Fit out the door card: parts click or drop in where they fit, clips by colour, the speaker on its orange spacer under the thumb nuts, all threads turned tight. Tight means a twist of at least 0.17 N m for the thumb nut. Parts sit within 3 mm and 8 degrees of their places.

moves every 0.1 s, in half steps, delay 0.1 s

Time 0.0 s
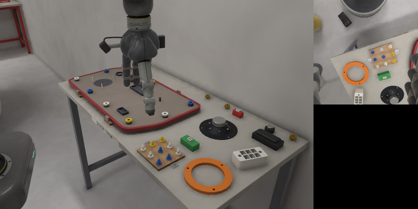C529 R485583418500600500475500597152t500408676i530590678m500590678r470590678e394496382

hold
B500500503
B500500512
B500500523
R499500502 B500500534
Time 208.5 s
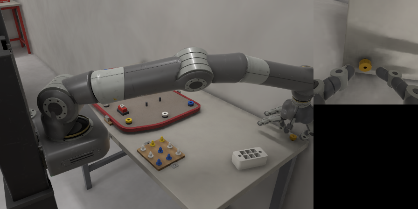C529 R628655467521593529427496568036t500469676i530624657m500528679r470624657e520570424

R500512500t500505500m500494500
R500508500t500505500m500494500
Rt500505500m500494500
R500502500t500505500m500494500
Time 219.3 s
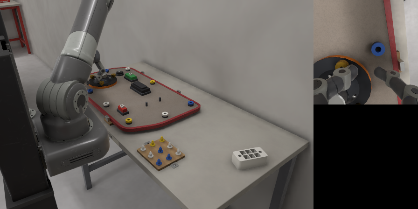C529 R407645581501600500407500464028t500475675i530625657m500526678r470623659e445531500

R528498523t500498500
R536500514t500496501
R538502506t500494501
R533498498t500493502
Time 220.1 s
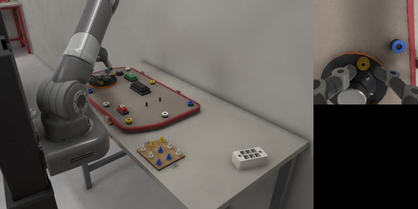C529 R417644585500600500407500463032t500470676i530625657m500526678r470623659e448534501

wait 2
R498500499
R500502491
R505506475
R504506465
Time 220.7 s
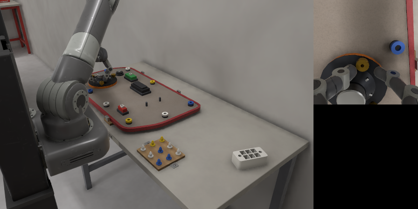C529 R417645584500600500407500463031t500471676i530625657m500526678r470623659e448534501

R497502464t500501500
R486500471
R475500479t500503499
R468500491
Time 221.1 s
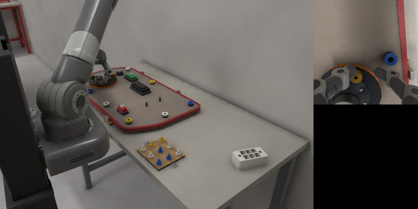C529 R416645577500600500407500463032t500470677i530625657m500526678r470623659e450529497

R464502503t500504499
R468502516t500504499
R471502532
R482502543t500501500
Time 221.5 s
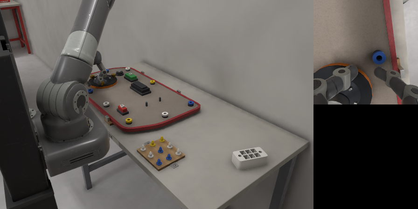C529 R409645577500600500407500464027t500475675i530625657m500526678r470623659e446530498

R501502535t500499501
R516498528t500497501
R529500521
R535502511t500495501
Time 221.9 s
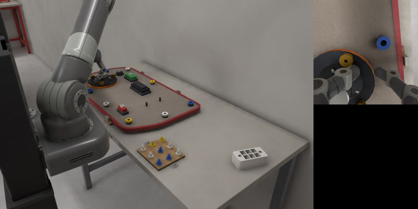C529 R409645585500600500407500463026t500477675i530625657m500526678r470623659e445534502

R538502498t500494502
R532504484t500493502
R525504473t500493502
R514504467
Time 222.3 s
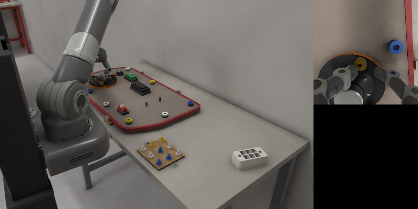C529 R416645584500600500407500463030t500473676i530625657m500526678r470623659e448534501

R499502465
R487498470
R474498476t500501500
R468500491t500502499
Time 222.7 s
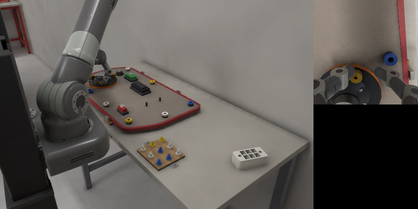C529 R415645577500600500407500463034t500468677i530625657m500526678r470623659e449529497

R466502504t500504499
R468502516
R471504532t500507499
R480502546t500506499
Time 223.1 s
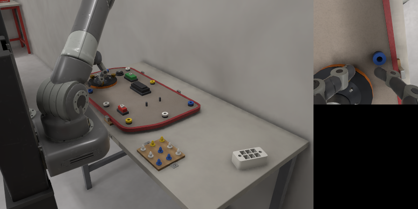C529 R410645575501600498406500466033t500470676i530625657m500526678r470623659e446529498

R496504551
R514502531
R530498520t500498501
R535500511t500496501
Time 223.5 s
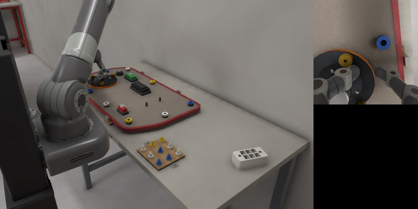C529 R409645585500600500407500463026t500477675i530625657m500526678r470623659e444534502

R538502498t500495501
R535500490t500493502
R529496489t500493502
R518496492
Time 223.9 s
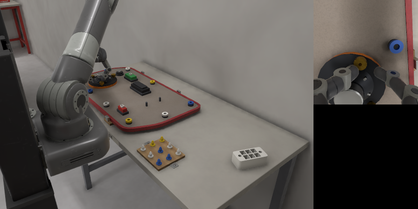C529 R416645585500600500407500463029t500474676i530625657m500526678r470623659e448534501

Rt500498500
Rt500501500
hold
R500500500
hold
R499500497
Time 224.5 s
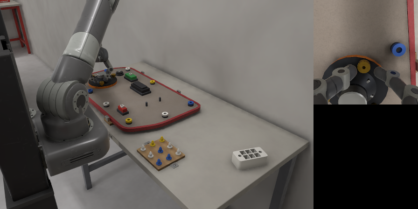C529 R418644584500600500407500463031t500472676i530625657m500526678r470623659e449533500

R500504484
R496506470
R491504467
R483500470
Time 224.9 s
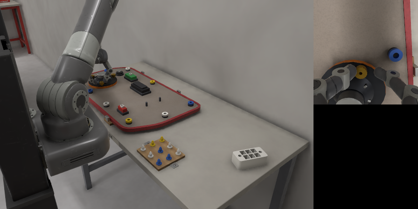C529 R417645580500600500407500463032t500471677i530625657m500526678r470623659e449531499

R474500481t500502499
R466502490t500503499
R463502504t500504499
R468504521t500504499
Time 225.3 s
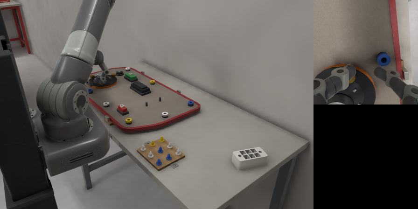C529 R412645576501600500407500464033t500469676i530625657m500526678r470623659e448529497

R472502537t500505499
R486502545
R507502532t500499500
R522498526
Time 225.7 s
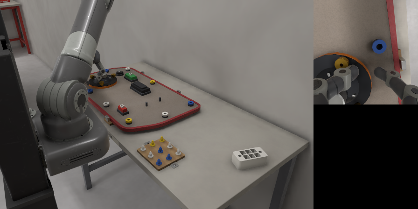C529 R407646582500600499407500463026t500476675i530625657m500526678r470623659e444532501

R530498520t500495501
R536502509t500493502
R536502493t500492503
R530502480t500492503
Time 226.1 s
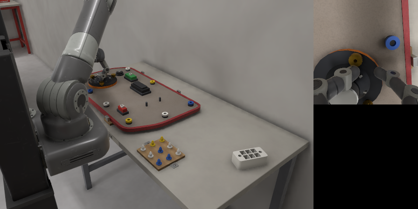C529 R414645586500600500407500463026t500476674i530625657m500526678r470623659e446535502

R519504471t500493502
R512502467
R507496472
R505490480t500501500
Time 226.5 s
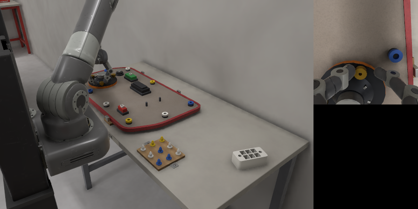C529 R417645580500600500407500463034t500469677i530625657m500526678r470623659e449531498

R501494489t500503500
Rt500503499
Rt500503499
hold
hold
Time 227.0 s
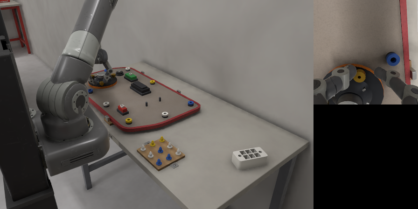C529 R418644578500600500407500463031t500472676i530625657m500526678r470623659e450529496

R501500498
R493502496
R478506490
R466506490e493504505
R464504498
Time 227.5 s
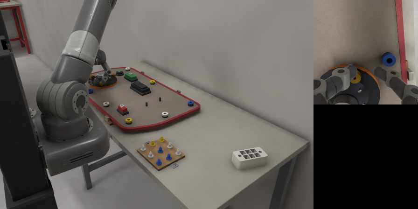C529 R415645577500600500407500463031t500471676i530625657m500526678r470623659e449529497

R467504509
R470504524
R469504538t500505500
R473504551t500507499
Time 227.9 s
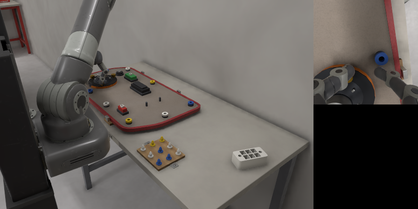C529 R411645576501600498406501467035t500467677i530625657m500526678r470623659e447530498

R483504562t500509499
R494504568t500509499
R497508510498500499500t500507499m500501500 B500500500
R489508507t500505499
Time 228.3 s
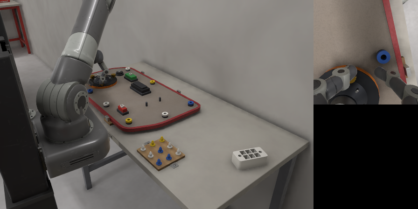C529 R413645577503600494404501473029t500473676i530624657m500526678r470623659e445533501

Rt500503499
R500502509
R504502509t500499500
R503500506t500496501
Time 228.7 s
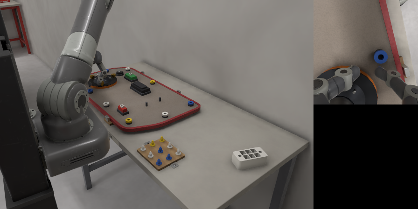C529 R411646577503600494404501473025t500478674i530624657m500526678r470623659e444532501

Rt500494502
R503500502t500492502
R502500501t500491502
R502498501t500488502m500501499
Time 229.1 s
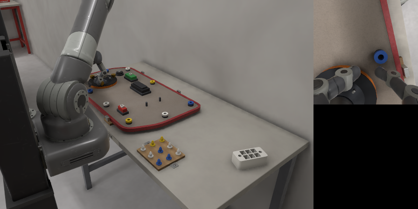C529 R411646577503600494404501471025t500478674i530624657m500526678r470623659e445532500

R503494502t500488502
R502488504t500488502m500501500
R504480505
R504480505t500491502
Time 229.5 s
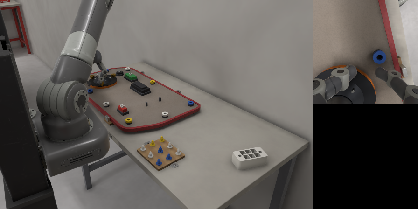C529 R411645576502600494404501472034t500470675i530624657m500527678r470623659e445531500

hold
R502498501t500502500
Rt500506499
hold
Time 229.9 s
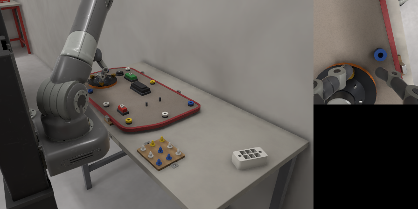C529 R411643577503600495404501471040t500465677i530624657m500528678r470623659e445530499

hold
hold
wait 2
R500494500t500505500m500495500
R503488502502500501500t500512500m500488500
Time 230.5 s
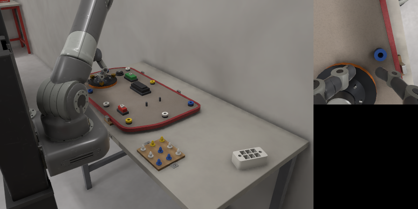C529 R411643577503600495404501471035t500470676i530624657m500527678r470623659e445530499

R515494511508500502500t500512500m500488500
R529504519516500504500t500505500m500497500
R535504524519500506500t500506498i500499501m500491497r500500499
R533496523519494504500t500503500i500500499m500496500r500502498
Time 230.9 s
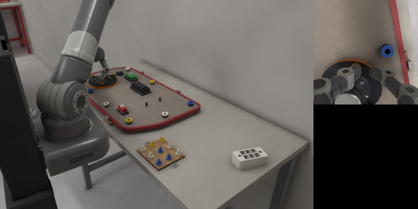C529 R415642580500600503404501471015t500480676i530624657m500518678r470623659e447529497

R520496514512460500500t500505499i500499500m500493498r500501499
R507498504505424496500t500511496i500497503m500485494r500499500
R502500501502410492500t500501500i500503497m500498500r500504497
R500500500500408491500t500506498i500502498m500491497r500502498
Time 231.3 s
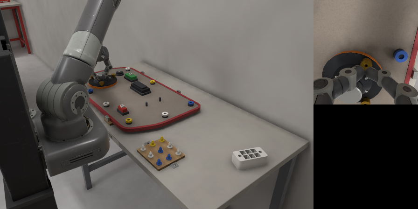C529 R419641583498600509423505436000t500486674i530620662m500507675r470619662e453528494

R498500499500408491500t500498502i500504496m500507503r500505496
R500502500502414492500r500505496
R501516498500450496500
R501526498500494500500
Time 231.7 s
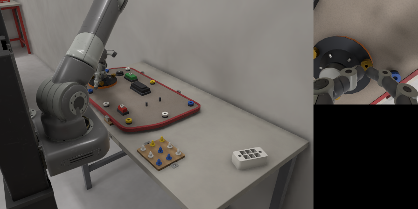C529 R419642583499600509478509403004t500485676i530624658m500512677r470622659e457531495

R497518501500544504500
R500510500499584506500
R499510502500600509500m500504503
R498508503500602509500
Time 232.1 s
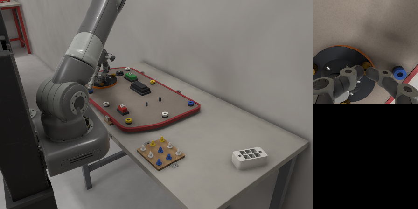C529 R419644583499600509441507419002t500484676i530624657m500509675r470625657e455531496

R499506502499602511500m500507504
R497506501499600511500m500509505e484492500
R497506501500600509500m500511506
R497506501500602509500m500513506
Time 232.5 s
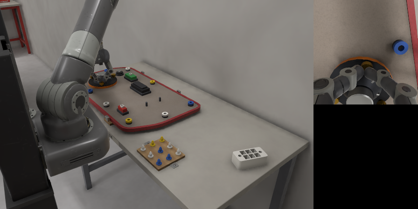C529 R419644583499600509401500484000t500484676i530624657m500507675r470625657e451529495

R497506501500602509500m500515507
R497506501500600509500m500516507
R497508501500600509500m500518507
R496508502500600509500m500519507
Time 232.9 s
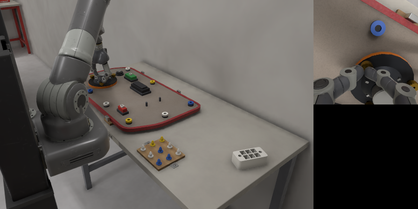C529 R419644583499600509419494558000t500484676i530624657m500507676r470625657e445526495

R496508502500600509500m500520507
R496508502500602509500m500520507
R498508503500602509500m500521507
R498508503500600509500m500522507
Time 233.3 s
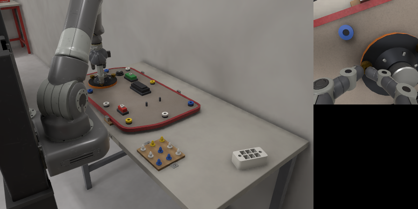C529 R419644583500600509483491598002t500484676i530624657m500510677r470625657e438524495

R501508503500600509500
R503510502500602509500m500521506
R505510503500602509500
R506510501498600508500
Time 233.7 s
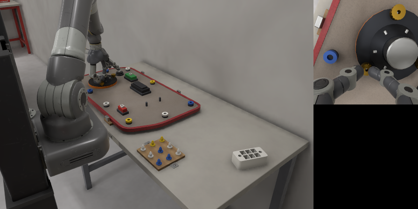C529 R418644583499600509557493582007t500484676i530624657m500515678r470625657e431522494

R506512501498600508500
R503508502500602509500m500499500
R502502501500602509500m500486496
R502502501500600509500m500484495
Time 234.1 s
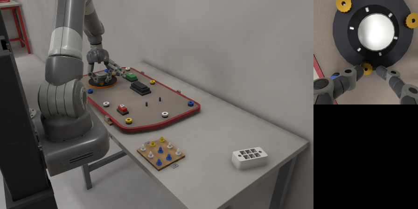C529 R419645583499600508598499518020t500484676i530624657m500527682r470625657e425522494

R502502504500600509500
R501502503500600509500m500492497
R499502502501600507500m500492498
R500500500499594506500m500492498
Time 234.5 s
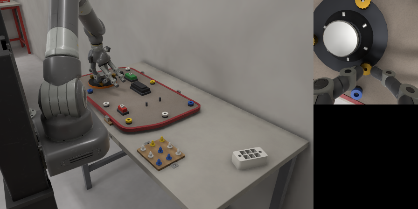C529 R419645583498600508582506444011t500484676i530624657m500518679r470625657e418523494

R500494500500564504500m500491497
R499488502501530503500m500491497
R499490502m500492497
R499496502500502500500m500495498
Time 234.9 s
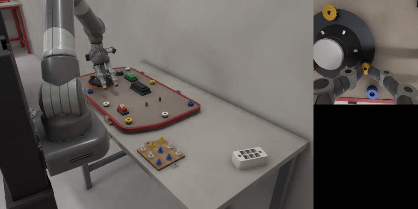C529 R419644583499600509553508416006t500484676i530624657m500514678r470625657e414522493

Rm500499500
Rm500503501
R498498499500492500500m500504502
R498500499500456496500m500503501
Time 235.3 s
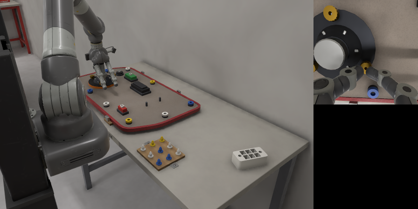C529 R419643583499600509554508416003t500484676i530624657m500511677r470625657e413522493

R500500500502420492500
R503500499502404492500
R503498499500400491500
R500498500500400491500
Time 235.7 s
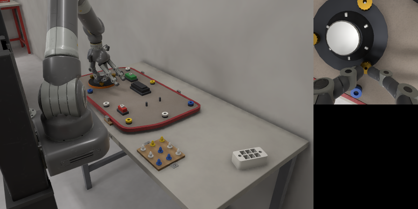C529 R419643583499600509593504463005t500484676i530624657m500513678r470625657e418522493

R499500502500398491500
R500500500500398491500
R501500498500400491500
R501500498500400491500
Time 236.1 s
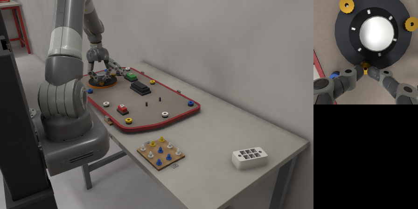C529 R419643583500600509591497540006t500484676i530624657m500513678r470625657e425522494

R500500500500400491500e538504501
R500500500499402493500
R501500498500400491500
R501500498502400492500
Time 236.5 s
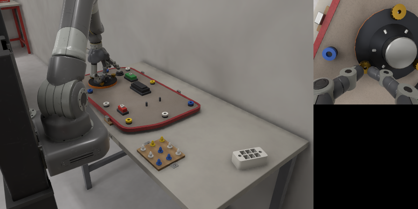C529 R419643583500600509536492593006t500484676i530624657m500513678r470625657e432522494

R498500499500400491500
R500500500500400491500
R500500500500400491500
R503498499500400491500
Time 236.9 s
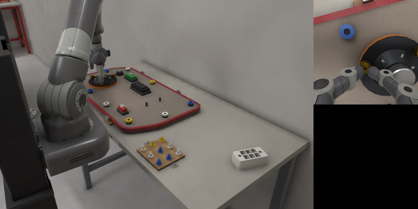C529 R419643583499600509459491591006t500484676i530624657m500513678r470625657e439524494

R502498501500402491500
R500500500500402491500
R500502500500400491500
R500500500500400491500
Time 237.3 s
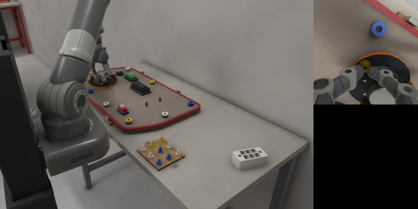C529 R419643583499600509406496535006t500484676i530624657m500513678r470625657e445526494

R500500500500400491500
R500500500502400492500
R500500500502400492500
R501500498500400491500
